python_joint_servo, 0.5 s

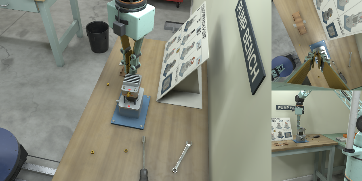R joints -14 47 84 0 49 133, 897 216 187, 1 0 -100, 87 -49 0, 9. Torso joints 164. Base. Camera 1027 -374 725, -12 67 -74, 98 20 2
arm.servo_j([-0.244, 0.825, 1.463, -0.002, 0.849, 2.324])
arm.gripper.move(0.009)
torso.move(0.164)
base.move(0.000, 0.000, 0.000)

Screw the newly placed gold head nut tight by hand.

arm.servo_j([-0.244, 0.823, 1.464, -0.002, 0.849, 2.315])
arm.gripper.move(0.016)
